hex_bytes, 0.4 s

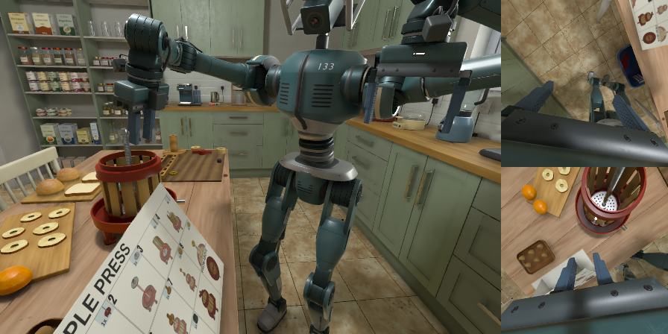R -247 135 540, -24 96 12, 32 -3 95, 31. L 275 71 430, 0 100 0, -78 0 63, 110. Base. Camera 490, 1 35 93, 100 -2 0

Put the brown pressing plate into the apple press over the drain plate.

BE096BB837D462656BB71800800800800800800000800800800
